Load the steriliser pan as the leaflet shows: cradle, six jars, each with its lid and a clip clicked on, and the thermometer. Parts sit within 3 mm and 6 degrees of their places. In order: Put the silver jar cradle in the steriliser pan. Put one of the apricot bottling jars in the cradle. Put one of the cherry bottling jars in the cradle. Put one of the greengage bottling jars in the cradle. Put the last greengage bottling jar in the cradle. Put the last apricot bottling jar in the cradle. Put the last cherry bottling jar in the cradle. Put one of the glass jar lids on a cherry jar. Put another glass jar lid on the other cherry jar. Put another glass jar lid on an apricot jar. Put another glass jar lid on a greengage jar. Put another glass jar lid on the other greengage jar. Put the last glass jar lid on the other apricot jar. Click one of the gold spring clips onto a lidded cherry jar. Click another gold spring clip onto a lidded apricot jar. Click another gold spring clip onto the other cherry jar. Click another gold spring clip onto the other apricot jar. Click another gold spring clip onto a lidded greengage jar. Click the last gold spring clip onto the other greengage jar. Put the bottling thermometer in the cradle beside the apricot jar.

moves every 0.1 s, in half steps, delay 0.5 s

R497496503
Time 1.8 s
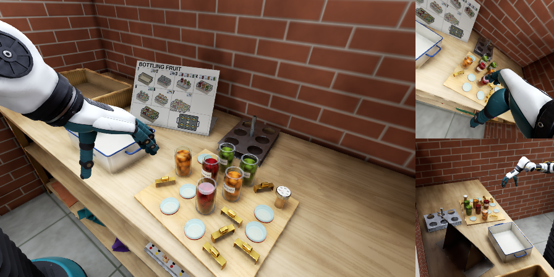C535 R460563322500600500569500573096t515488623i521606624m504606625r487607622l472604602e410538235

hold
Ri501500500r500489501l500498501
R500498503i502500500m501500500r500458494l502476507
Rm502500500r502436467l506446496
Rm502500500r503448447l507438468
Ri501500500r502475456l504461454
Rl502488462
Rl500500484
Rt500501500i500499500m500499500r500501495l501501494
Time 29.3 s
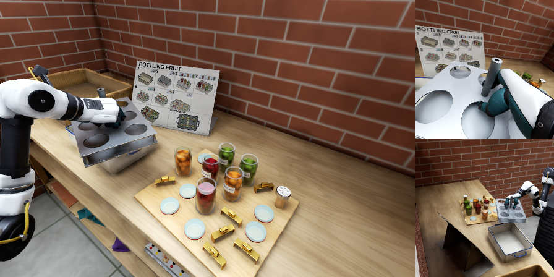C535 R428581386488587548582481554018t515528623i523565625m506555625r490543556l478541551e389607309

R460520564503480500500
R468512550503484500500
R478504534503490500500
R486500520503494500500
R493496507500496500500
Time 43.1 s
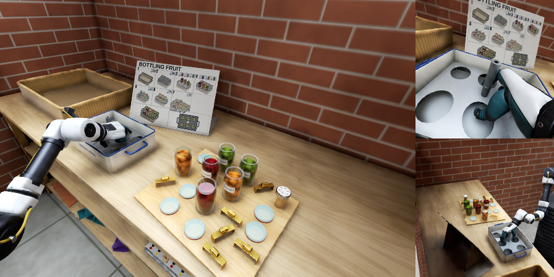C535 R409618419476589539561482577061t514507624i523583625m507583625r490540566l479539559e386607308

R528440482497504497500
R550462471494504497500
R574482458493506496500
R591490449491508495500
R598496444489508495500
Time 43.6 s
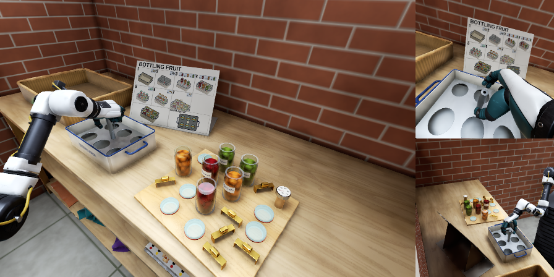C535 R409595419477589540562482577060t515509624i523584625m507584625r490540566l479539559e385601317

R601496444489508495500
R601494444489508495500
R598494444489508495500
R599492443487508493500
R601494444487508493500
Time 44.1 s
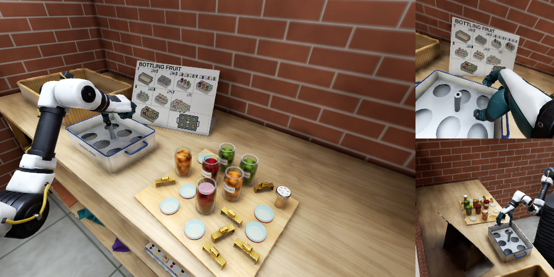C535 R428591408482592535565485574067t515506624i523588625m507588625r490540566l479539559e401603316

R601492444489508495500
R601496444489508495500
R601494444489508495500
R601494444489508495500
R598492444490508496500
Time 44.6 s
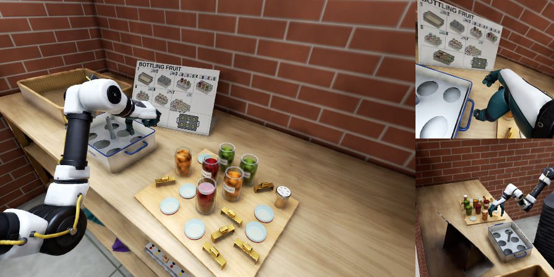C535 R454590395488596527570489571067t515506624i523588625m507588625r490540566l479539559e427602308

R599494443489508495500
R601494444489508495500
R601494444487508496500
R601494444489508497500
R599494446490508496500
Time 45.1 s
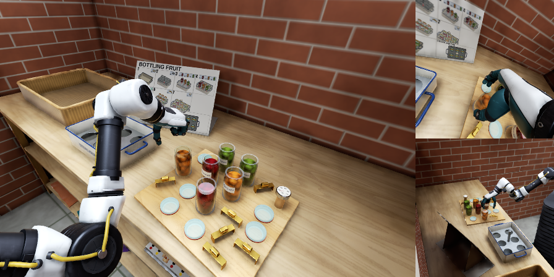C535 R479590381494598518574493567067t515506624i523588625m507588625r490540566l479539559e454592291

R598494447490506496500
R594494449490506496500
R580498455490506496500
R564502462491506497500
R541510475
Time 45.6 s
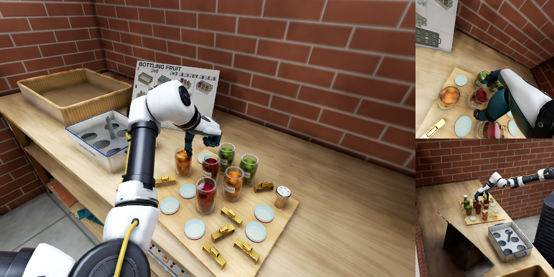C535 R505590367497600508578497563067t515506624i523588625m507588625r490540566l479539559e472572272

R524514484497502497500
R507514493
R500508497
hold
hold
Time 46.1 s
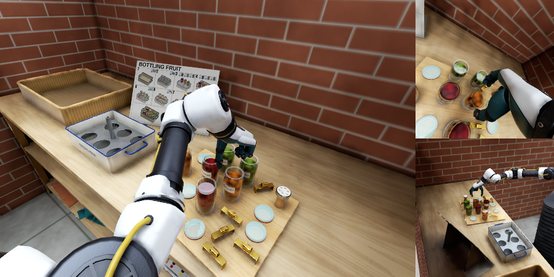C535 R523591356499600501581500559067t515506624i523588625m507588625r490540566l479539559e478558265

hold
R497498497500504500500t500505500i500498500m500499500
R497500497500510500500t501510500i500495500m499496500r500501499l500500499
R499504499500518500500t500504500i500498500m500499500r500501500l500499500
R497506500500526500500t500499500m500498500r500500501
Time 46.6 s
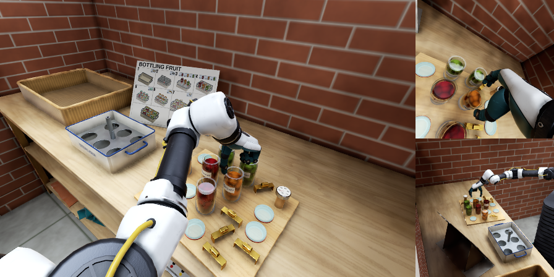C535 R525593356500600500581500559067t515506624i523588625m507588625r490540566l479539559e477559265

R496510501500532500500l500500501
R494512500500534500500
R496514499500530500500
R496518499500524500500
R497526497499516499500
R497534497
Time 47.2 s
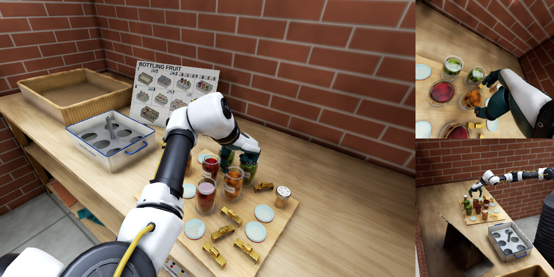C535 R525594356500600500587500550059t515511624i523585625m506586625r490541566l478539559e475567269

R497530497
R499520499
R499508499
hold
hold
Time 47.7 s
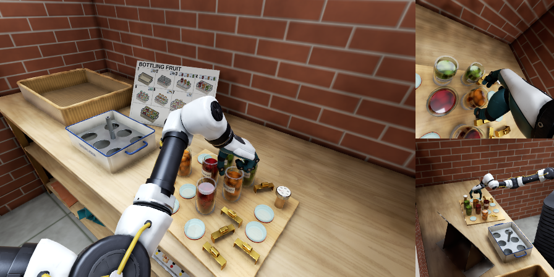C535 R524600356500600500596500528061t515509624i523585625m507585625r490540566l478539560e468579279

Rt500506500i500494500m500495500
hold
Rt500506500m500495500
Rt500504500i500495500m500495500
Rt500503500i500498500m500499500
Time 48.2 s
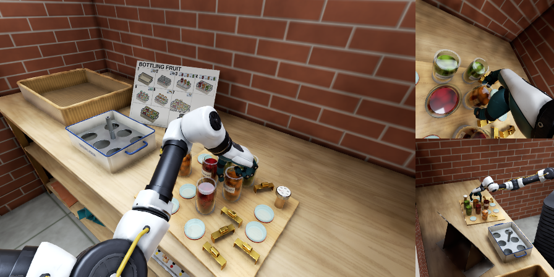C535 R524605356500600500596500528061t515509624i523585625m507585625r490540566l478539560e467580278

Rt501512499i500495500m500495499r500500498l501500498
Rt501521497i499491499m500491498r500500497
Rt501523496i499489499m499489498l501500497
Rt501523495i499487498m499487497r500500497l501500497
Rr500500497
Rr500500497l500500498
Rm500488497r500500497l500500498
hold
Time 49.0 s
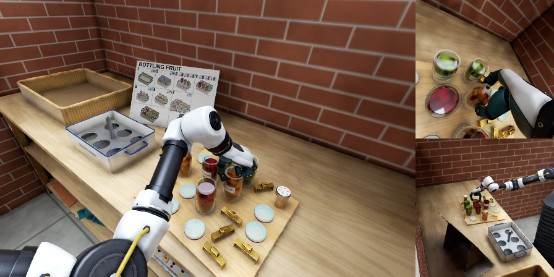C535 R524605356500600500596500528049t515515624i524579625m507580625r490540565l479539558e467580278

Rr500500497l500501498
R497490497
R497478497
R497454497r499501499l500501498
R497424500
R499400499
R497388497r500501499l500501499
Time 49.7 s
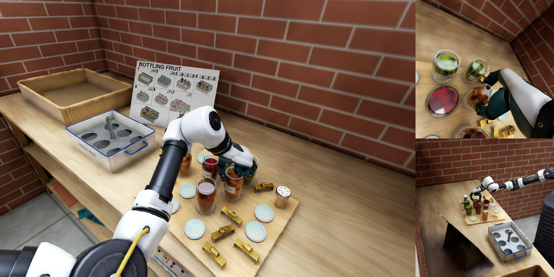C535 R524605356500600500596500528048t515516624i524579625m506580625r491540558l479540553e467580278

R490396502500498500500
R480416509500494500500
R459444522500486500500r500502499
R436468538500476500500
R413486553500468500500
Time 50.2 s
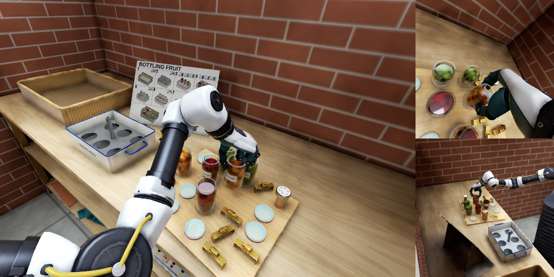C535 R525588356500600500596500528048t515516624i524579625m506580625r490541557l478541551e469574282

R401492563500462500500
R395494566500460500500
R394494567500458500500
R395494566500460500500
R398494566501460501500
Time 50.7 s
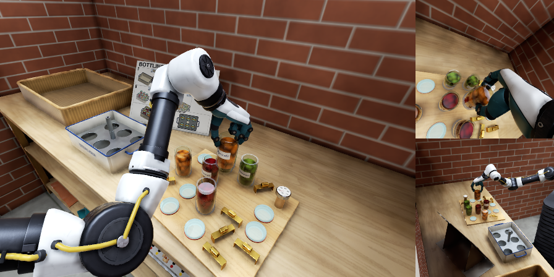C535 R513576363500600500591500542048t515516624i524579625m506580625r490543556l478542551e465575293

R397494567501460501500
R395494566500460500500
R394496567500460500500
R395496566500460500500
R395496566501460501500t503523495i498487498
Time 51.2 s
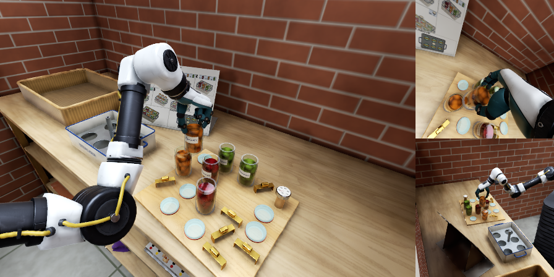C535 R488576380500600500571500570048t515516624i524579625m506580625r490543556l478542551e451582309

R395496566503460500500
R397498564503460500500
R397498564500460500500
R395498566500460500500
R395496566500460500500
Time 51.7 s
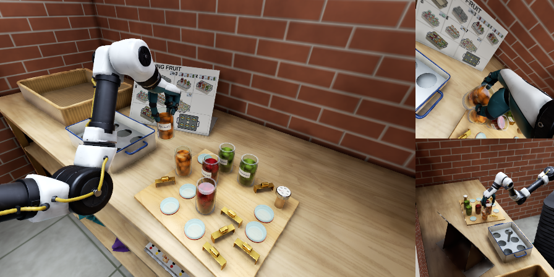C535 R463576398500600500543500590048t515516624i524579625m506580625r490543556l478542551e432584324

R397498564503460500500t501523495m501488497
R401496563503462500500
R412498554501466501500
R427496544500472500500
R444496532500480500500
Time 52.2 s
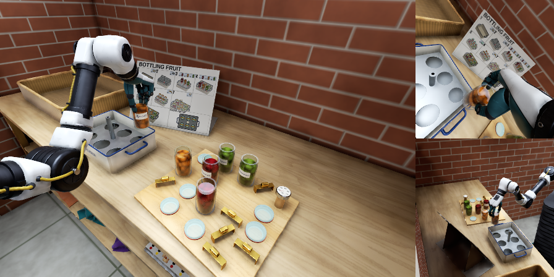C535 R438577414500600500511500599048t516516624i523579625m506579625r490543556l478542551e415579334

R464494520503486500500
R479494510
hold
R496492499500500500500
hold
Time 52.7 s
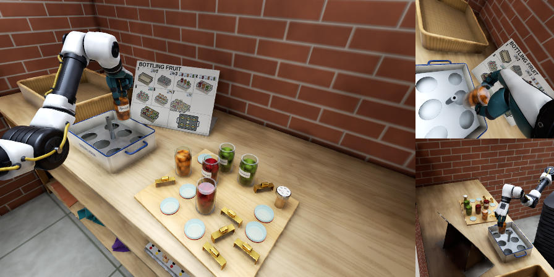C535 R418578428500600500484500599048t515516624i523579625m507579625r490543556l478542551e404570340

R497494497
hold
hold
hold
R497496497
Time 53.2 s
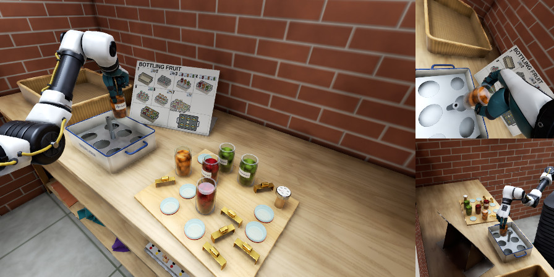C535 R416578429500600500481500598048t515516624i523579625m507579625r490543556l478542551e403569340

hold
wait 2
R497502497
R499516496
R497538494
R497556494501500499500
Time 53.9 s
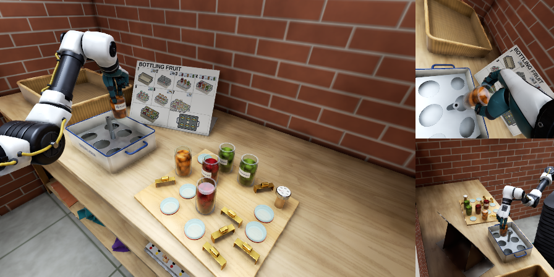C535 R416578429500600500481500598048t515516624i523579625m507579625r490543556l478542551e403569340

R497572494
R499576496
R497568497t500523495
R499554499
R497538497
R499524499
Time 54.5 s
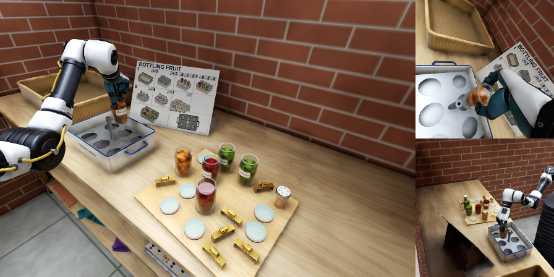C535 R416587429500600501481499598048t515516624i523579625m507579625r490543556l478542551e402576337

R497514497
R499510499
hold
R499498499
Rt502523495
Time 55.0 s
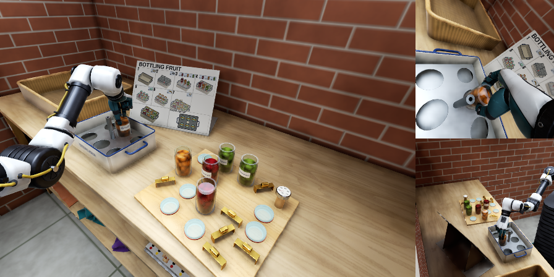C535 R416603429500600501481499598048t514516624i523578625m507579625r490543556l478542551e402582334

hold
hold
hold
hold
R497492497
hold
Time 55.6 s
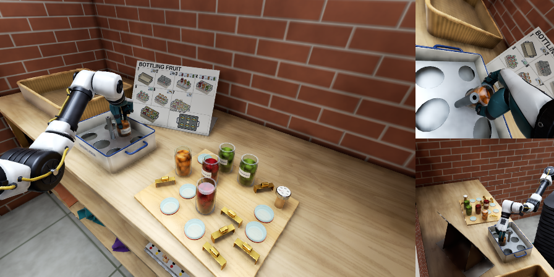C535 R416606429500600501481499598048t514516624i523578625m507579625r490543556l478542551e402583333

hold
Rt503523496
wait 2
R499496499t501512498i499494499m500494499
Rt499500500i500501500m500501500
Rt499498500i500502500m500502500
Rt499496500i500504500m500504500
Ri500504500m500504500
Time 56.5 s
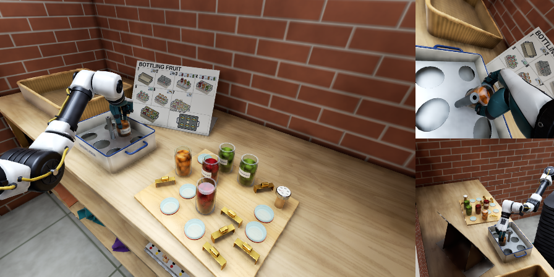C535 R416605429501600501481499598048t515516624i523578625m507579625r490543556l478542551e402583333

Ri500502500m500502500
Rt500498500m500499500r500499502l500499501
Rm500499500r500498506l501498505
Rr500499505l500498504
Rt501500500r500499503l501498504
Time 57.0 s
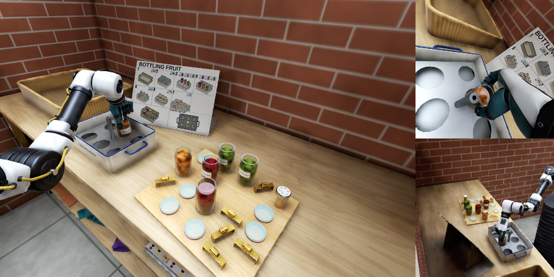C535 R416605429501600501481499598057t514512624i524583625m507584625r490543556l478542551e402583333

Rr500500502l500499505
Rr500500502
Rr500500502
R497494497t500499500i500501500m500501500r500500502
R497486497r500500502
R499474496t500495500i500505500m500505500
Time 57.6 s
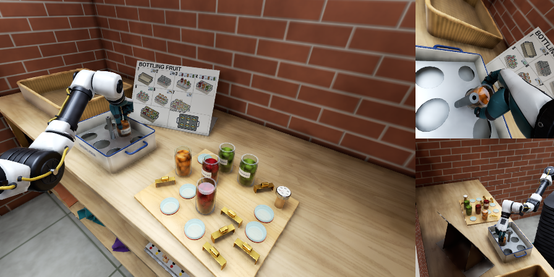C535 R416605429501600501481499598058t515510624i524583625m507583625r490541561l478540555e402583333

R506456494r500500502
R515446487r500499501
R536452474r500499501
R557470461
R580484449
